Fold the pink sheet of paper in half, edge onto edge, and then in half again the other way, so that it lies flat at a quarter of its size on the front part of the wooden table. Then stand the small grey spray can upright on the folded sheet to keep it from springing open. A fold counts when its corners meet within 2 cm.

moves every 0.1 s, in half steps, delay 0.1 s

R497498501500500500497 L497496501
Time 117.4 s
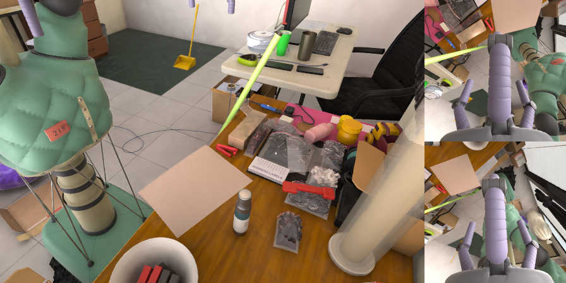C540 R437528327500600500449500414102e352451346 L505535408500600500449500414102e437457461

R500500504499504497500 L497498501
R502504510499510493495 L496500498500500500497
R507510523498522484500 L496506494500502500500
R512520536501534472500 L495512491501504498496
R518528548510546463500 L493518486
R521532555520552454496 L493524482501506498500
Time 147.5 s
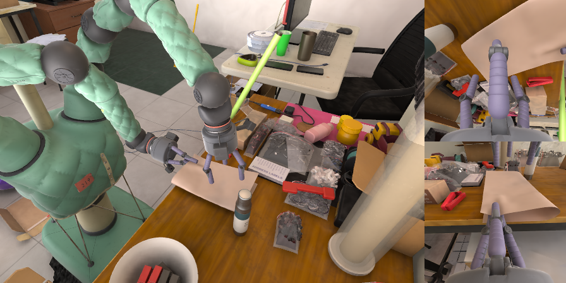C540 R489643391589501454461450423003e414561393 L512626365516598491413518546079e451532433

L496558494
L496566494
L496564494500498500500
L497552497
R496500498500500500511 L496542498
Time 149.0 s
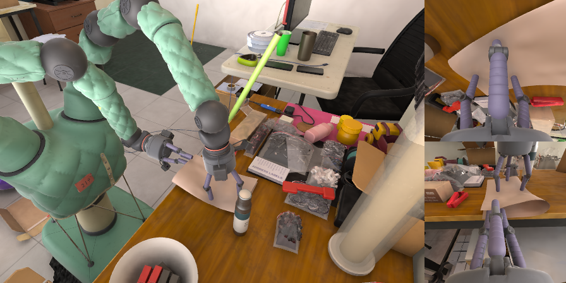C540 R483641394589499454460450424014e413560395 L512643364515598492413518546079e455539429

R446496524503500497500 L496502498500496500500
R452496514510502493500 L493502497500492500500
R461498498520502489500 L490502493500480500500
R465500485533502484500 L484502491500468500500
R465500469547504477500 L479502488500458500500
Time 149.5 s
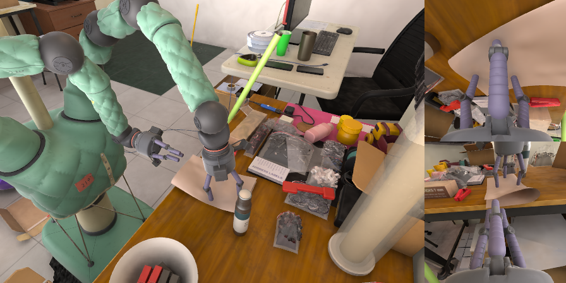C540 R474641397588498453458456421014e409559402 L511643364516598493410517540079e455540429

R463500460559506471500 L477502488500450500500
R461502454566506466500 L475502487501444503500
R461502450569506463500 L474502489501442503500
R462502448570506461500 L473504492501442503500
R463502446571508459506 L470502493500442504500
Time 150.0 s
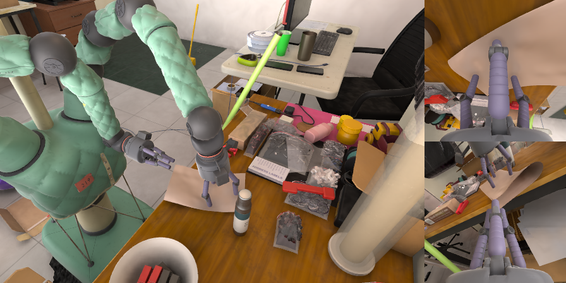C540 R467642389587500450450499413014e406558397 L508643362516599499402516508079e453540425

R463502446571508459500 L469504495500442504500
R465502445571508459520 L467504496499442506500
R465502445571508459500 L467504501499442506500
R468500444571510459532 L463504503498442505500
R469500442570510456500e491500450 L462504507497440507500
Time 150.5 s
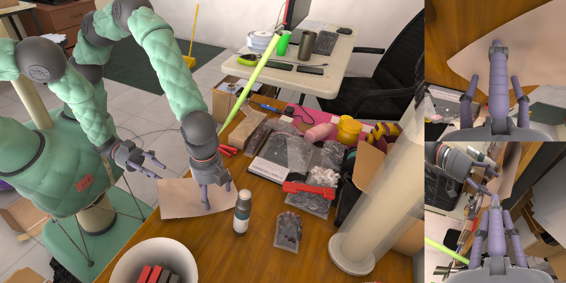C540 R460643379584502447453552428038e404557389 L503643361512599504405512471079e452541423

R471502441570510456523e495502447 L458504510497440507500
R472502440568510456500 L458504512496442509500
R474502440568510456510 L457504514494442508500
R476502441566510455500 L456504515494446508500
R477502444563510456500 L460504517495452507500
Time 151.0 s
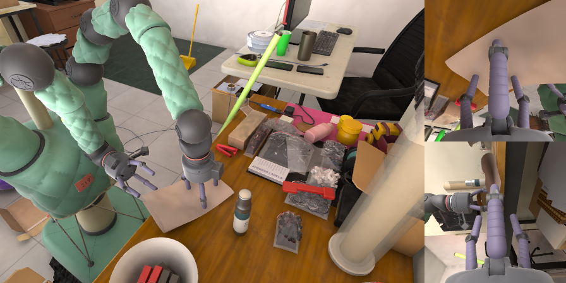C540 R455643367582504442471589465070e402557379 L495643363505600504423506436079e451539424

R481502450557510460500 L468504514496462505500
R485500456548508466500 L477504512497474503500
R489498467536506474500
R491498476525504483500 L491502505499492502500
hold
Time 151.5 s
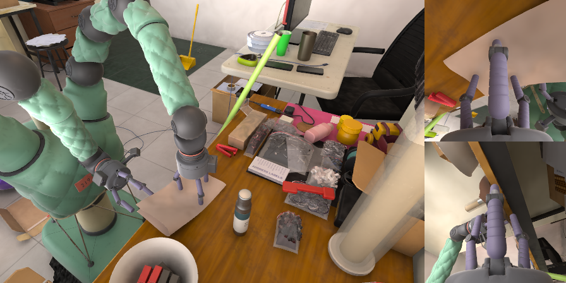C540 R452644359580505440491600497070e399558369 L491644365502600502438502422079e449537427

hold
R498498499
L497502503
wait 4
R499498502
hold
hold
R503496499500500500497
R509496495500500500487
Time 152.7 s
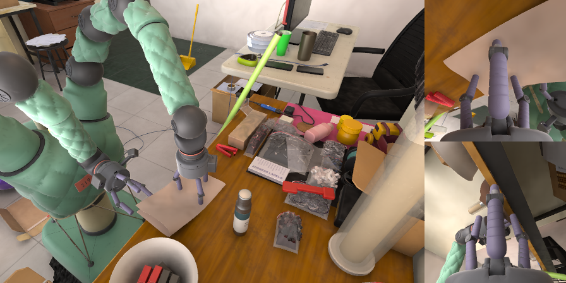C540 R452644357579506439495600503070e398558368 L491644365501600501439502421079e449537427

R519496487
R529498478500500500478
R534498472
R536498472500498500460
R530496476500498500460
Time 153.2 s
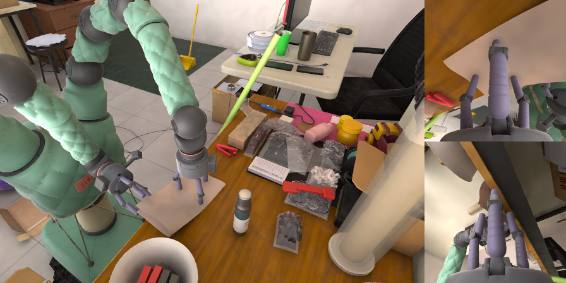C540 R456644354579506439495600503047e399558365 L491644365501600501439502421079e449537427

R521498483500498500460
R511498490
hold
hold
hold
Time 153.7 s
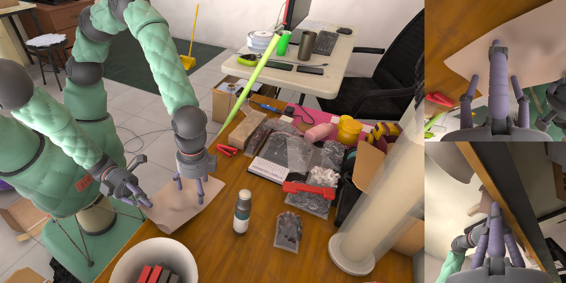C540 R460645351580506440495600503005e399559362 L491644365501600501440502420079e449537427

hold
R500492500495502502500
R500488500489502506500
R502478501478500514500
R502470501469500521500
R505460502457498529500
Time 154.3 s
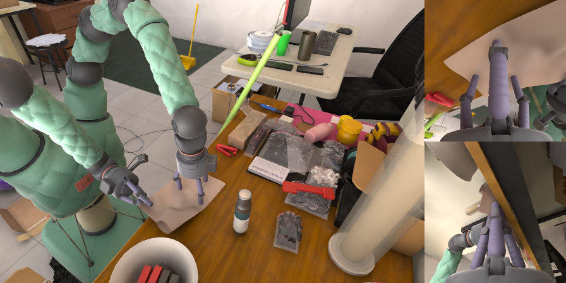C540 R460643351579505439491600496005e399558362 L491644365501600501440502420079e449537427

R508454506445496535500 L499502502502500501500
R517450505436492540500 L502502501503496499500
R526448505431488542500 L507502499501492498500
R534450506429486543500 L512502499501488498500
R538452508429482543500 L514502498501486498500
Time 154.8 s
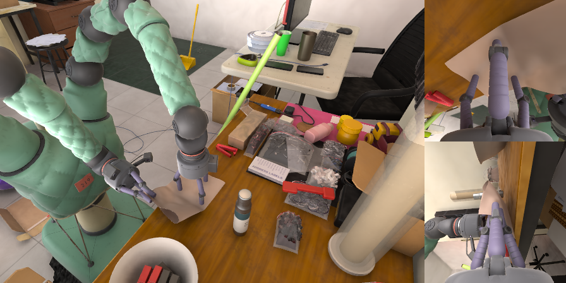C540 R463634352581502442469586459004e398552362 L491644365501600502442502419080e450537427

R540456513429482541500 L516502498501484498500
R538460517430482539500 L514504498501486498500
R535466520434484536500 L512504499501488498500
R530472522440486532500 L509504500501490498500
R521480518457490523500
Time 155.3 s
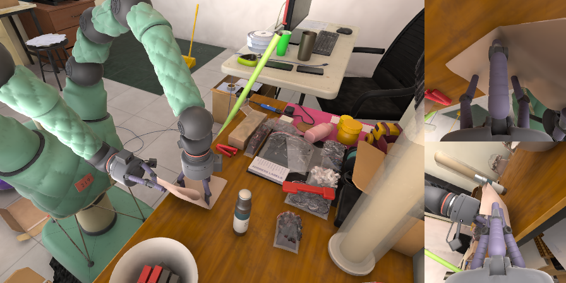C540 R471627355587499451457547423004e396547360 L494644364500600502450502414080e451539426

hold
R502492505
R499494502
hold
hold
R502492510484498506500
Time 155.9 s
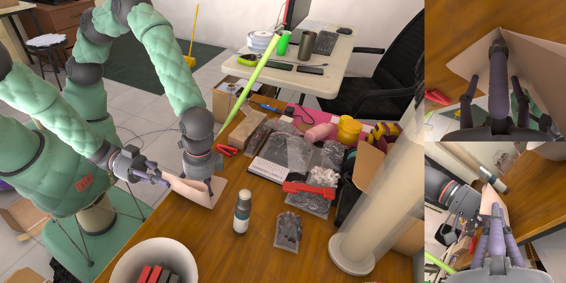C540 R473625357589499455457532416004e396545360 L495643364500600502451501413080e451539426

R509488519469496515500 L499504502500500500490
R511486529455496522500 L501502503491498505490
R512486532451494526500 L502498505480498511490
R513490534446494528500 L505488513466498518500
R514492537441492531500 L506482520454500525490
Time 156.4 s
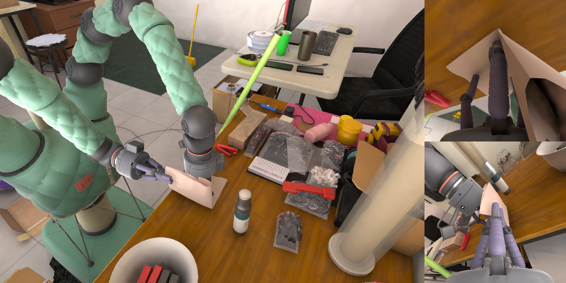C540 R475624360590499456457512411004e396544362 L495643364499600498452498412073e451539428

R515498540434492534500 L511480529442500533466
R515502544430492535500 L514482537433500538463
R517506545427494537500 L516486538428500540500
R517512545427494537500 L520488535428498538500
R518516543427496537500 L519490530435498533500
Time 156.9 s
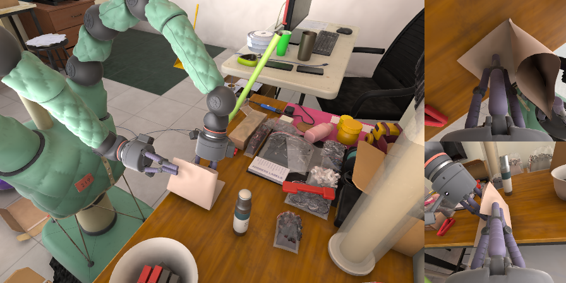C540 R478624367592502461464464414004e398543366 L497640370479591464456458420029e456538443

R517522540427496537500 L515490524447498527500
R514526537429498536500 L514486524464500517500
R513530534434498534500 L515478526
R509532528441498531500 L522460540495500502500
R508536526448498527500 L527446552506500496500
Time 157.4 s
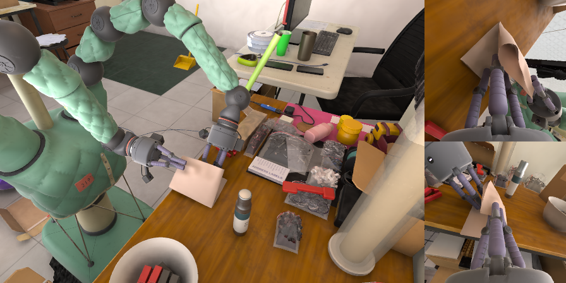C540 R482629375592505461480421443004e403545373 L500639375465570437467428439029e462544453

R507536518455498524500 L530436557529500484500
R506536516460498522500 L527434553550500472506
R503534512463500519500 L516434538566500464500
R500530509469500517500 L506434522575500459516
R499524506474500515500 L494438504576500457500
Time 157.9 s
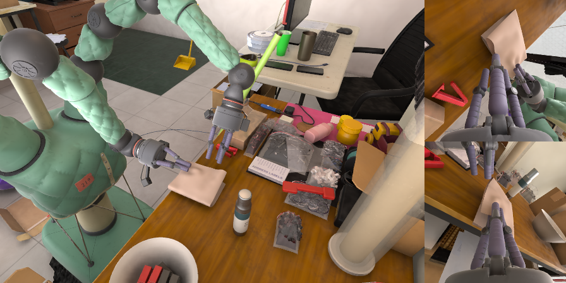C540 R484636379591508460495405470004e408550378 L506628385473583452460445427030e456535455

R500516504480500511500 L487440490573500458509
R499510502486500507500 L485448485562500464500
L485460485547498473500
L491476490528498482500
L493486495
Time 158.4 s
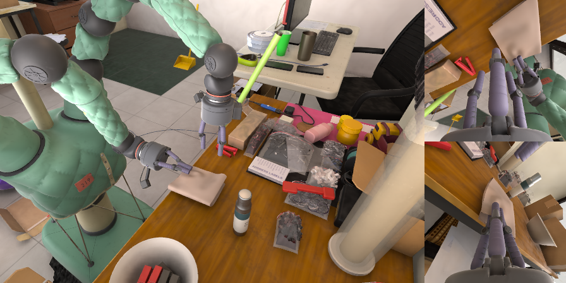C540 R484640380591508459502401483004e410553380 L504619385494599491452490413050e447527446

L496494498506500496500
hold
hold
hold
L496496498
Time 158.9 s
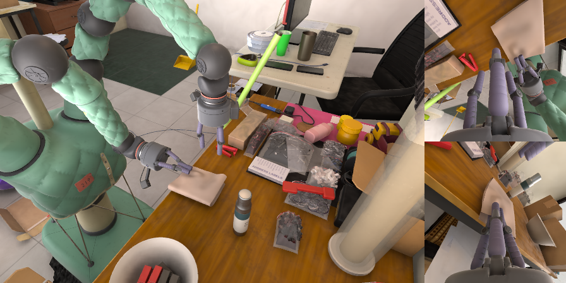C540 R484640380591508458502401484004e410553380 L504617384500600500453501412050e446526443

hold
R496496498 L495496498
hold
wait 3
R501496498 L491500490501500498503
L486504476503500497513
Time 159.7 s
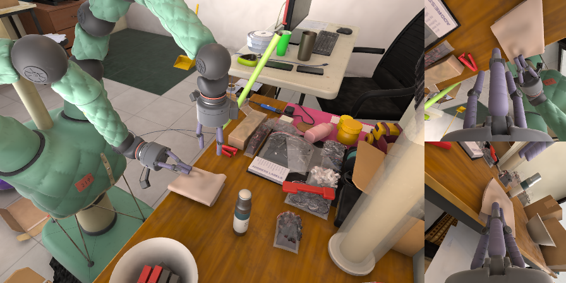C540 R484640380591508458502401484004e410553380 L503617384500600501452501412050e446526443

R504496495 L475510452509498495500
R507498494 L465518430514498493526
R507498494 L456530413517496490500
R506498496 L452544406520496489500
L458562422517496490500
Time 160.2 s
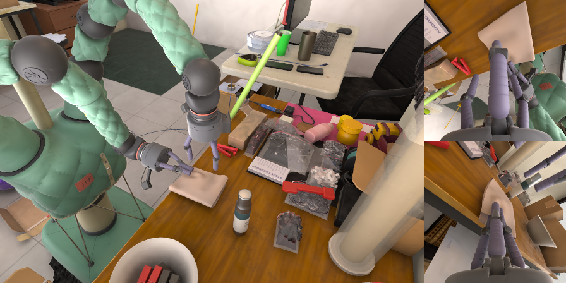C540 R485640379591508458502401484004e411554379 L498620373504600508454509412076e446528435

R501496498 L470574443515498491500
R499496497 L480578465510498493500
R497496497 L486574476507500494500
R494496493 L488558482
R491496490 L491544485
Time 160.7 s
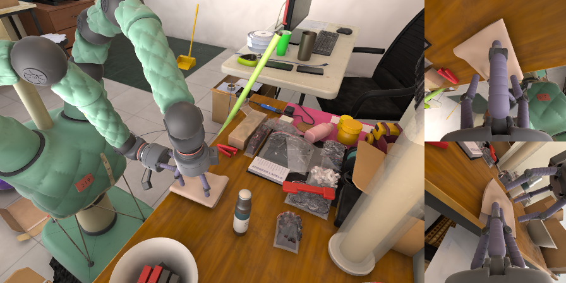C540 R486640379591508458502401484004e411554378 L493633363508598517456519412076e447537421

R492498488 L492532488
R493498490 L493526490500500500500
R494498493 L495518496
L496514498
hold
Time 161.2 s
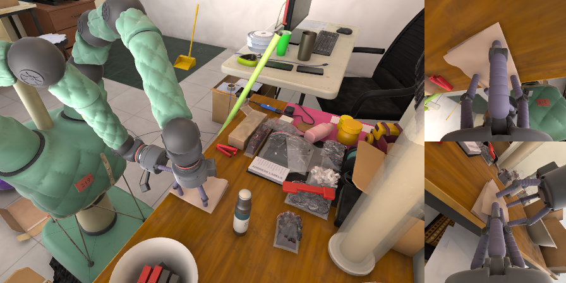C540 R485640377591509458502401484004e410553377 L492641361509598518456520412076e448541417

L497502501
L497490501
L499478502499500502494
L504458502494500504500
L513444506485500509478
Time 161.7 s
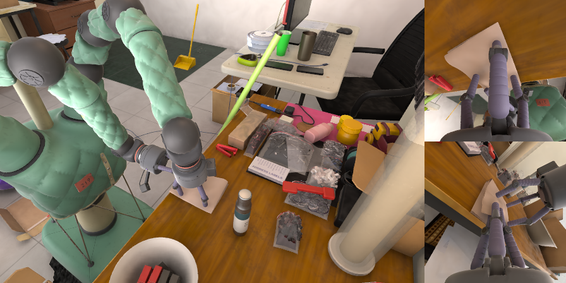C540 R485640377591508458502401484004e410553377 L492640361508598517456519412076e448540418

L525448509462498521500
L534462513441498535461
L544476515424498543500
L552482516415498548467
L555484518414496547500
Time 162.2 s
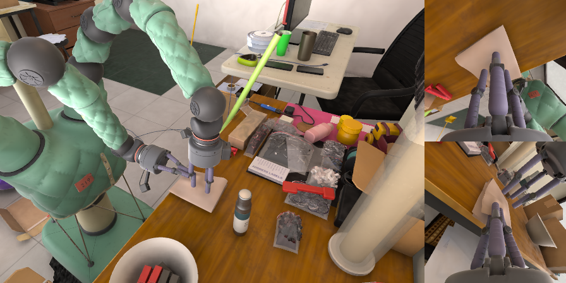C540 R485640377591508459502401484004e410553376 L497633363490599487456484412035e451536430

L556486516414496545483
L551496514426496539500
L541512512441498531500
L525528507461498520500
R498496499500500500510 L514538504
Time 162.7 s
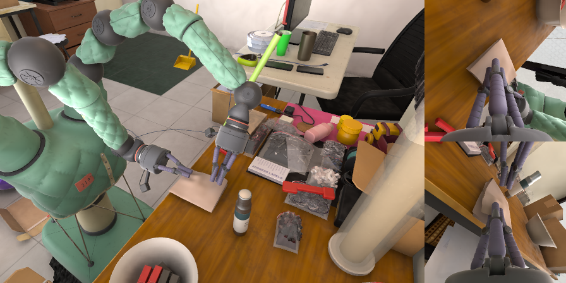C540 R485640377591508458502401484004e410553376 L507633366466574442469433432012e463545444

L504536502
R498494499 L500528500
R498492499 L498516499
R497492501
R492492503
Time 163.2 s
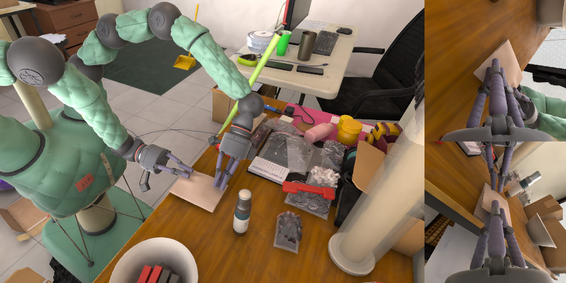C540 R485640377591509458502401484014e410553376 L509639366464570438472428436012e467551445

R482494507
R467494516
R454490521499500502500
R454476521500500509500
R462460516503502519500
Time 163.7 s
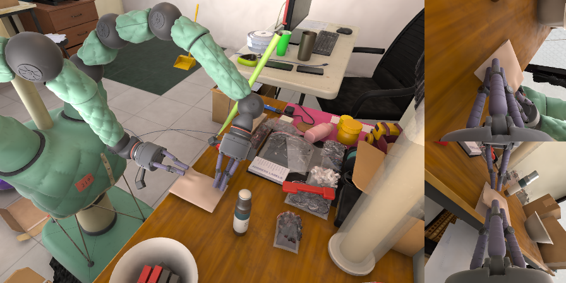C540 R480639380591509459503401484014e409552378 L508640366464570438472428436012e467551445

R481438504507504529500
R498430495507504538500
R521442483505504533500
R537470477505502524500
R536508479
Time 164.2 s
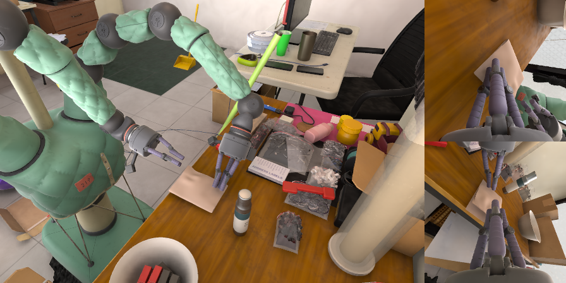C540 R478629379586527457521404481014e398535378 L508640366464570438472428436012e467551445

R525534487
R510552493
R501554498
R498544499
R496532498
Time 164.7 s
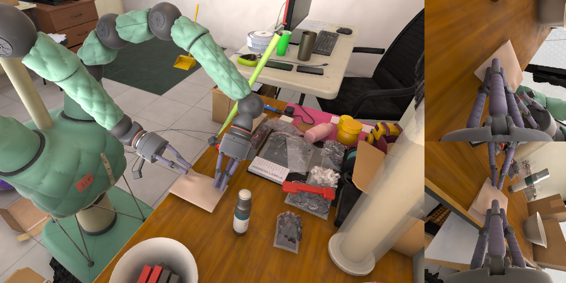C540 R483635377585531457525405480014e402538376 L508640366465570438472428436012e467551445

hold
hold
R497502501
hold
hold
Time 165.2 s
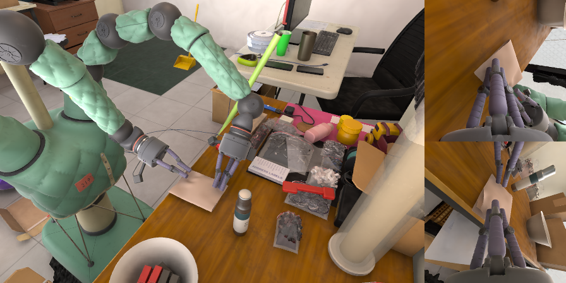C540 R483639377585531457524405480014e404541376 L508640366465570438472428436012e467551445

hold
R498496499
hold
L500496500
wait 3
R496488498497500501500
R492474499495498502500 L497498501
R486450496489496506500
